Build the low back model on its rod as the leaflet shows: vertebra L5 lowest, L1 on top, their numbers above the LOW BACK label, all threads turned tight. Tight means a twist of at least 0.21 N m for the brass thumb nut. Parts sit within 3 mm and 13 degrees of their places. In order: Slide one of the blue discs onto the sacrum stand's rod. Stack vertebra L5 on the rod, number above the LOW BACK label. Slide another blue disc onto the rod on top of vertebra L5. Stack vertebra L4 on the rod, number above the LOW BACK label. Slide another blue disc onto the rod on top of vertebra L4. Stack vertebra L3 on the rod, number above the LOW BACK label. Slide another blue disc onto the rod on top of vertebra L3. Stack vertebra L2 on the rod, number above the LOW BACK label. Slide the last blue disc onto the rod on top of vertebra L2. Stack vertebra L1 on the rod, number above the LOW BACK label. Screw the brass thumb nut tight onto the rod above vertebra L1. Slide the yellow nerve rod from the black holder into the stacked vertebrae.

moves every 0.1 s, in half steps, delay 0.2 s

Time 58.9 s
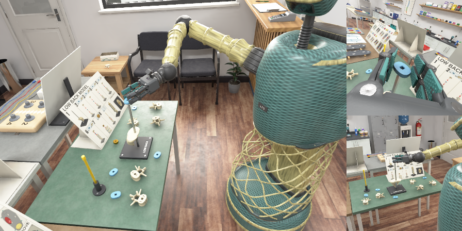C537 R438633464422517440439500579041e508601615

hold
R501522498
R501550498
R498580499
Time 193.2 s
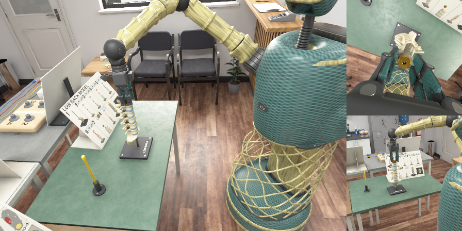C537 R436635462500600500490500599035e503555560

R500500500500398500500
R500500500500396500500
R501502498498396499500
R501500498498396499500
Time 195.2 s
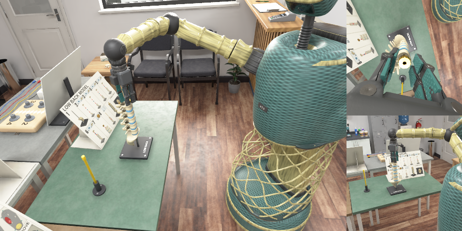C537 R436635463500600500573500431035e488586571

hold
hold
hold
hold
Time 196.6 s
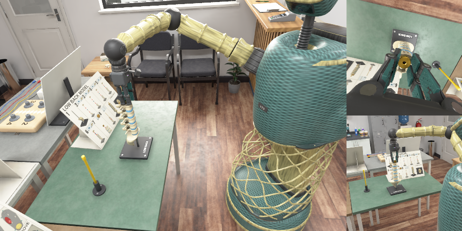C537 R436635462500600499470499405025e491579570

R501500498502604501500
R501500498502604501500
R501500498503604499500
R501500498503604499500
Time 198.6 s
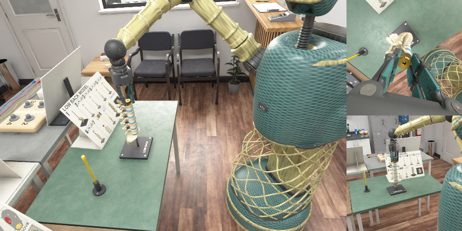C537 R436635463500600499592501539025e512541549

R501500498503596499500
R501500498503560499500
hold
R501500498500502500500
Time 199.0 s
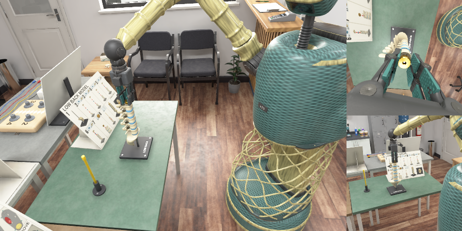C537 R436635463500600500593500463025e519533537

hold
R501500498500500500510
hold
R501498498500490500500
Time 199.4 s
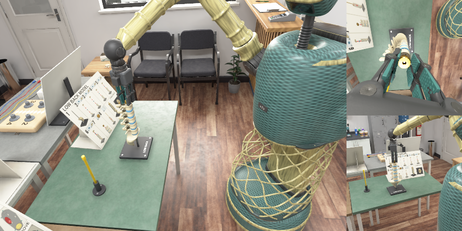C537 R436635463500600500589500455025e520532535

R500498500500454500500
R500498500498416499500
R499500502498398499500
R500502500498396499500e469536548
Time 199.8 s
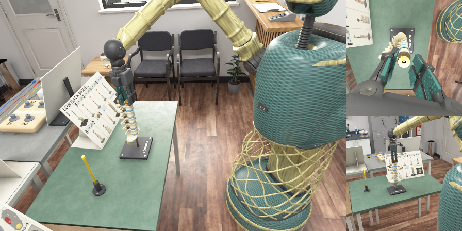C537 R436635462500600501595500469035e519534537

R503500499498396499500
R503498499499396502500
R500500500499396502500
R500500500498398499500
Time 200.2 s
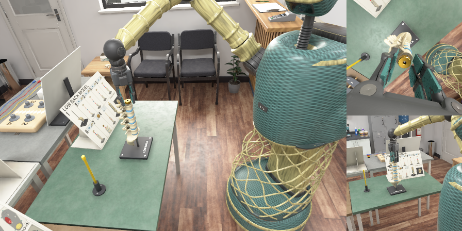C537 R436635462500600500589500546035e512542549

R500500500498398499500
R500500500500396500500
R501500498500396500500
R501502498498396499500
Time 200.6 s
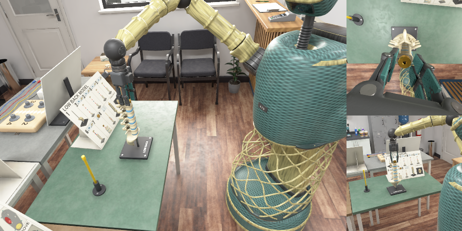C537 R436635463500600500529500596035e505551558

R502500501498396499500
R502500501500396500500
R501500498500398500500
R501500498498398499500
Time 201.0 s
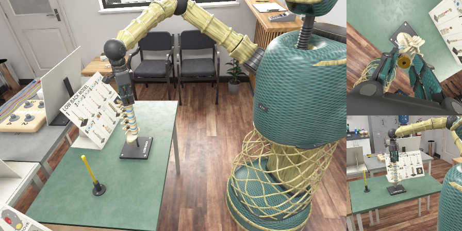C537 R436635463500600500451500587035e500560563

R500500500498396499500
R500500500500396500500
R501500498500396500500
R503500499500396500500
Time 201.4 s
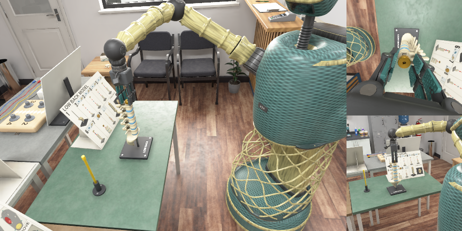C537 R436635463500600500403500526035e496568567

R500500500500398500500
R500500500498396499500
R501500498498396499500
R503500499500396500500
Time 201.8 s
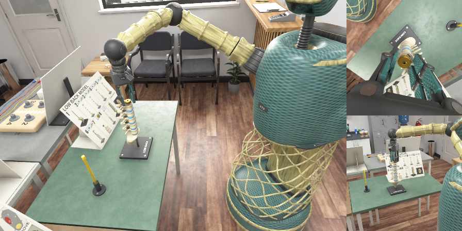C537 R436635463500600500414500449035e493574569

R502500501500396500500
R500500500500396500500
R500500500500396500500
R501500498500396500500
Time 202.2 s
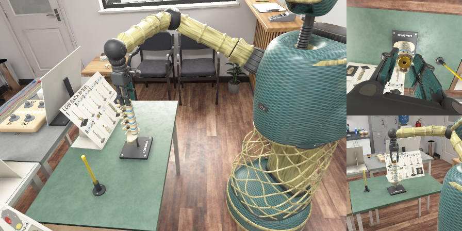C537 R436635463500600500477500403035e490580570

R501500498498398499500
R501500498500404500500
R500500500500440500500
R503500499500480500500
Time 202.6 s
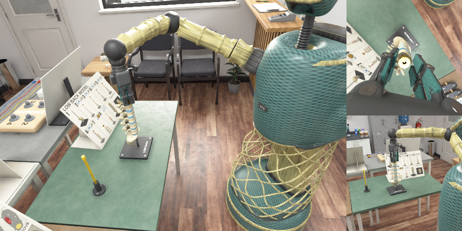C537 R436635462500600500554500416035e489585571

hold
R501498498500500500479
hold
R500500500
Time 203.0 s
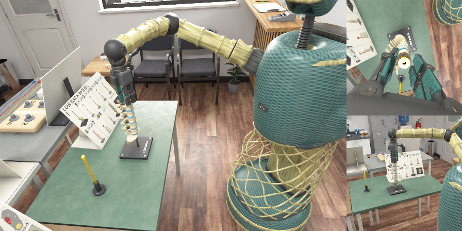C537 R436635462500600500574500433035e488586571

hold
hold
hold
R500500500500546500500
R500500500500590500500
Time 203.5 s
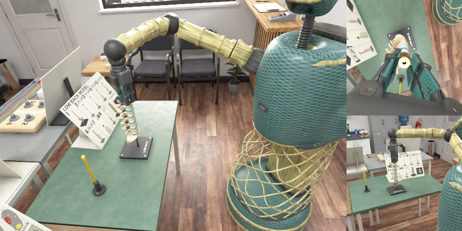C537 R436635462500600500574500433025e488586571

R500500500502604501500
R500500500502604501500
R500500500502604501500
R500500500503604499500
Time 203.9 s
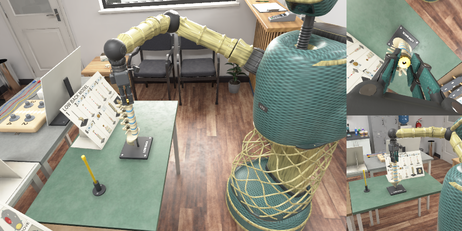C537 R436635462500600500520500402025e489583571

R500500500503604499500
R500500500502606501500
R500500500502606501500
R500500500503600499500
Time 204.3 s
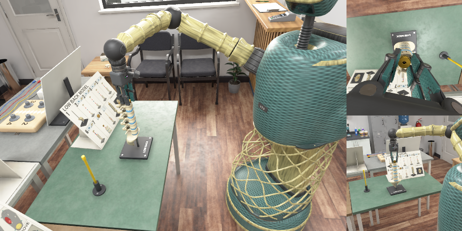C537 R436635463500600499444499417025e491578570

R501500498503574499500
R501500498502548501500
R501500498502538501500
R500500500500536500500
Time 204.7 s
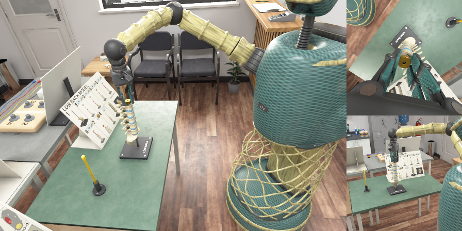C537 R436635463500600500407500464025e494572568

R500500500500534500500
R500500500500540500500
R501500498502566501500
R501500498503584499500
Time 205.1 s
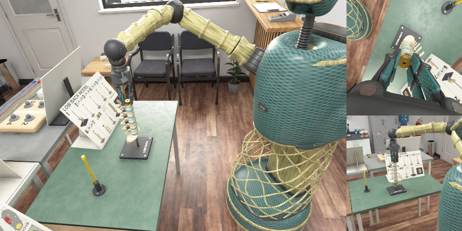C537 R436635463500600500400500490025e495570568

R501500498502564501500
R500500500500536500500
R500500500500522500500
R500500500500518500500
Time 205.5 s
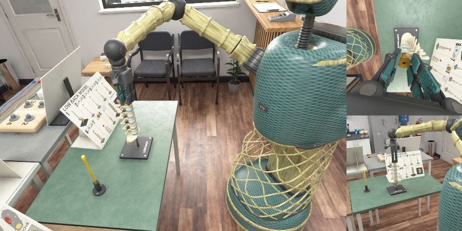C537 R436635463500600500409500542025e497566566

R501500498500518500500
R501500498500518500500
R501500498500518500500
R500500500500518500500
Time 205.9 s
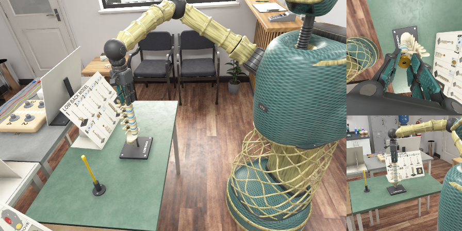C537 R436635463500600500416500554025e498564565

R500500500500518500500
R500500500500518500500
R501500498500518500500
R501500498500522500500
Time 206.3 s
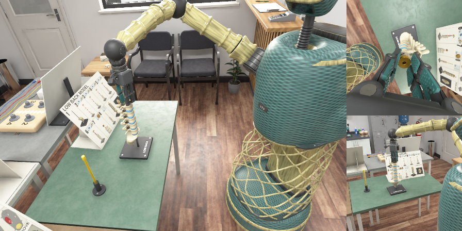C537 R436635463500600500424500565025e498563565

R501500498500534500500
R501500498502544501500
R501500498502538501500
R500500500500526500500
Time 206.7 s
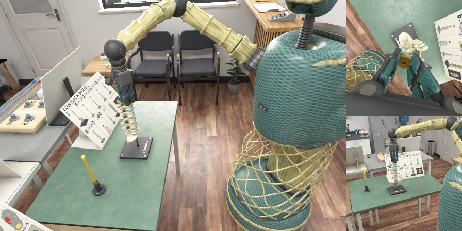C537 R436635463500600500439500579025e499561564

R500500500500520500500
R500500500500518500500
R501500498500518500500
R501500498500522500500
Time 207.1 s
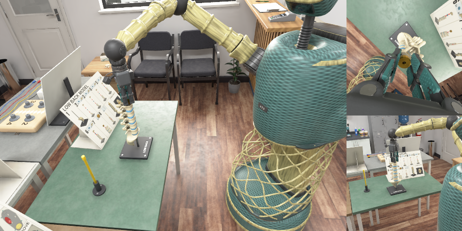C537 R436635463500600500456500590025e500559563

R501500498500534500500
R501500498501546498500
R501500498500498500500
hold
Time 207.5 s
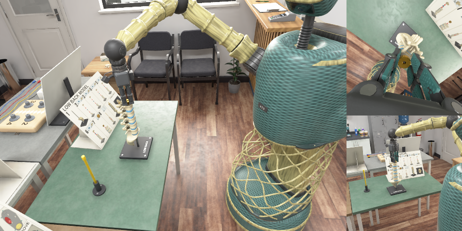C537 R436635463500600500476500597026e501557562

hold
hold
hold
R501500498500522500500
R501500498500546500500
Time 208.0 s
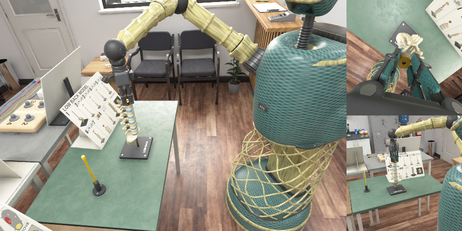C537 R436635463500600500471500596025e501557562

R501500498500552500500
R501500498500552500500
R501498498500548500500
R501498498500538500500
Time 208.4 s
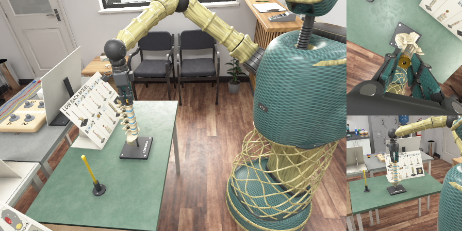C537 R436635463500600500496500600026e503555560

R501498498500522500500
hold
hold
R501498498500516500500
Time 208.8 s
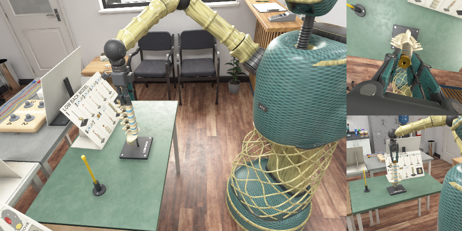C537 R436635463500600500523500597025e505552558

R501498498500532500500
R501498498500538500500
R501498498502536501500
R501500498500488500500
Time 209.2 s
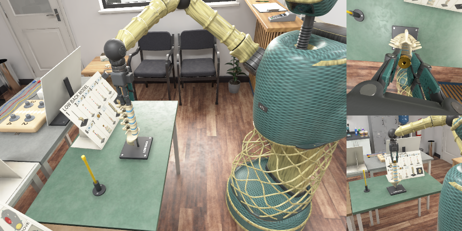C537 R436635463500600500534500594026e505551557

hold
R500500500
hold
hold
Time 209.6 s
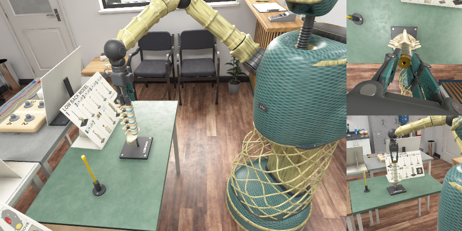C537 R436635463500600500537500593025e506550557

R501500498500518500500
R501500498500538500500
R501500498500544500500
R501500498500544500500
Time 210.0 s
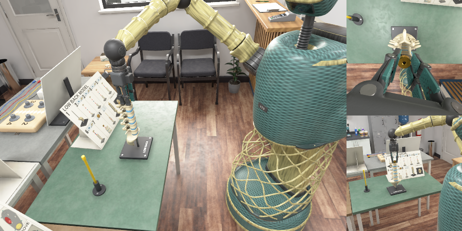C537 R436635463500600500542500591025e506550557

R500500500500540500500
R501500498500530500500
R501500498500516500500
R501498498500506500500
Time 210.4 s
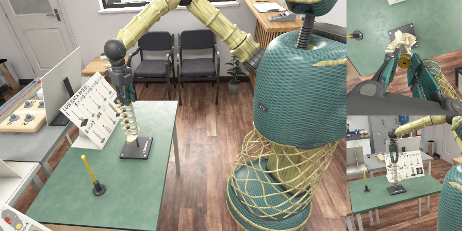C537 R436635463500600499567501574026e508547554

hold
hold
R501498498500502500517
hold
hold
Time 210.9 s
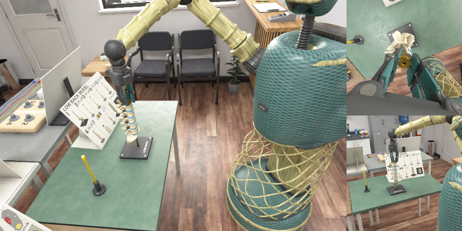C537 R436635463500600499572501570025e509546553

R500500500
R500482500502500501500
R500450496
R496440477506494507528
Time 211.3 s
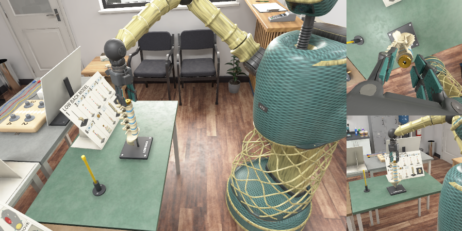C537 R436635462500600499572501569042e509546553

R487460450514484514500
R481484428520480521500
R479498421519478522500
R482504424517478524500
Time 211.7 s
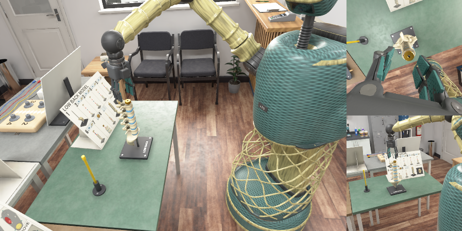C537 R434625458494600504568501573065e511542546

R481506428516478525500
R479512426516478525500
R479518421515478527500
R478524423513478527500
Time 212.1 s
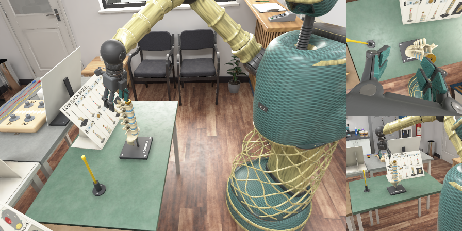C537 R429625441476596516555500583070e512540526

R479526426511476528500
R479530426510476530500
R479536426510478530500
R480540424508478529500
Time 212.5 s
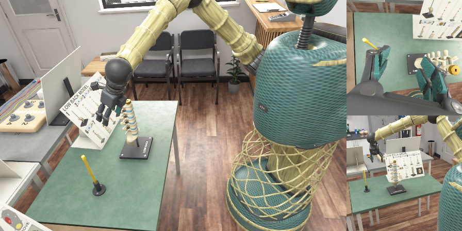C537 R424630424455587520540500592070e514541507

R480542424506476528500e522516414
R477548427506478530500e521522412
R475554426506478530500
R465556441503482525500
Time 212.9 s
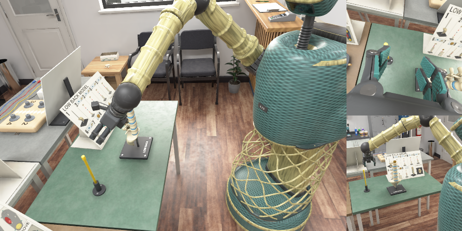C537 R420638408435574516524500597070e517544489

R451554472501488513500
R455538493500494506500
R478518502
hold
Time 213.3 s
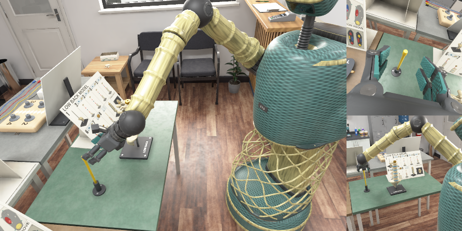C537 R412650395422562510512499599070e517553474

hold
hold
hold
hold
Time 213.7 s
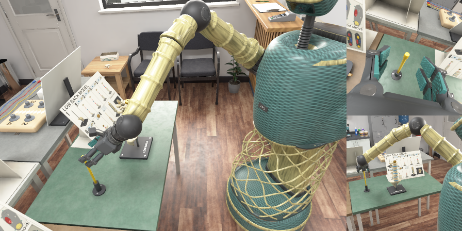C537 R409652395421561509511500599070e516555473

R499500502
hold
hold
hold
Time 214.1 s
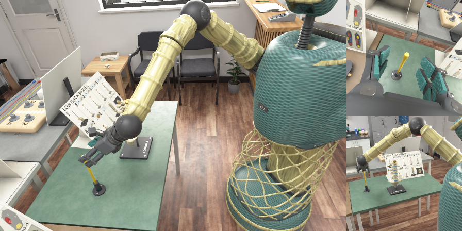C537 R409652396421561509511500599070e515555474

hold
R483506504500500500461
R467512509
R460516510
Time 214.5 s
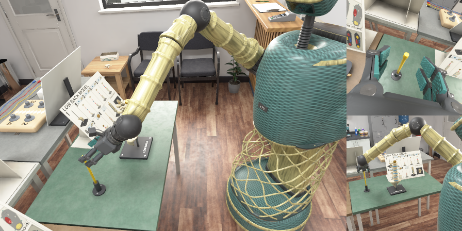C537 R408652396421561509511500599070e515555474

R462512511500502500500
R467506507
R475504503
R487504501
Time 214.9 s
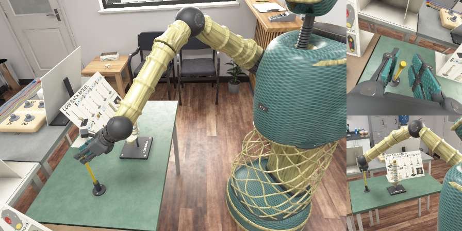C537 R399655398422562510512500599031e511560475

hold
hold
R503498499500500500469
hold
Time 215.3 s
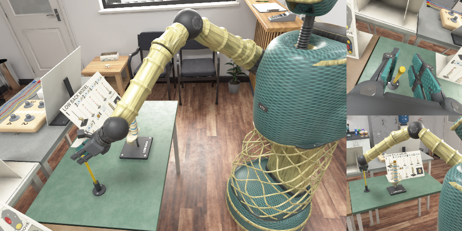C537 R397656399422561510512500599031e509563475

hold
hold
hold
R500500500
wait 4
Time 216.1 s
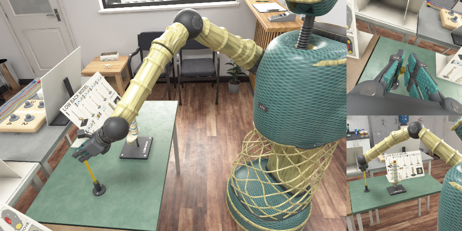C537 R397656398422562510512500599012e509563475

R503498499
hold
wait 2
R500472500
R500444500
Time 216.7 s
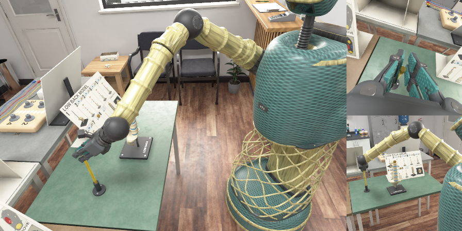C537 R397656398422561510512500599012e509562475

R502422501498500499500e514468518
R501418503
R505416510
R510416523
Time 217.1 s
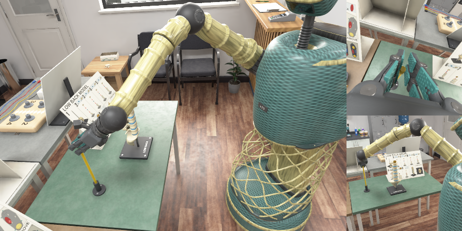C537 R397643398422561509512500599012e511558477

R520418542
R530420556
R534422562
R533424564500500500500e540438563
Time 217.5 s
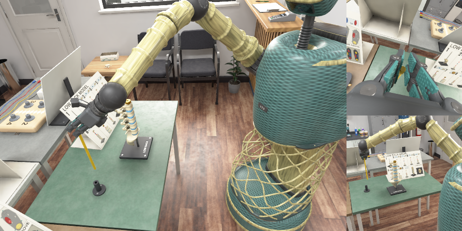C537 R401625405422561509512501599012e515548486

R530426565
R532426566502500501500
R532428566
R534430567
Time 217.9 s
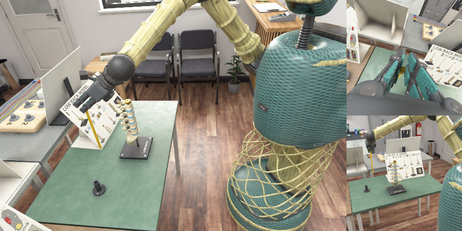C537 R408608420421561509512501599012e524534500

R534430569
R535432569
R537436572500500500500
R538438575e551468573
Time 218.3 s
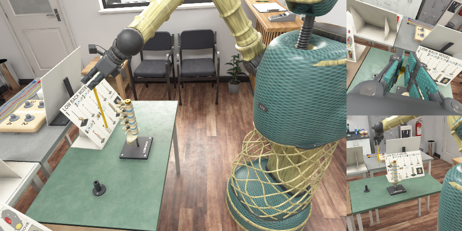C537 R416592435421560509511500599012e533524516

R539444577
R539452577
R528476571502502501500
R516498558
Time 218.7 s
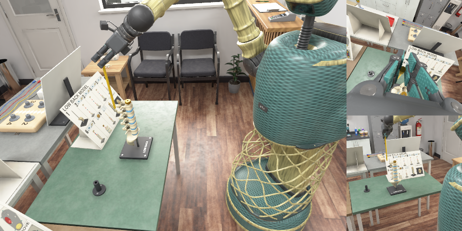C537 R424579451420560508511501599012e544517534

R506506528
R502502507500500500500
hold
hold
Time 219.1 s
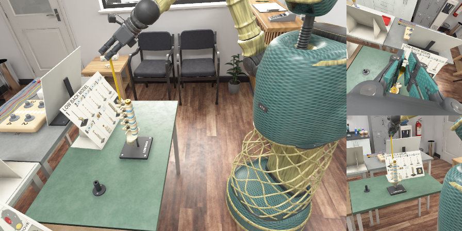C537 R428578461420560509512500599012e550515544

R503508510
R505520519
R505530515
R501538503
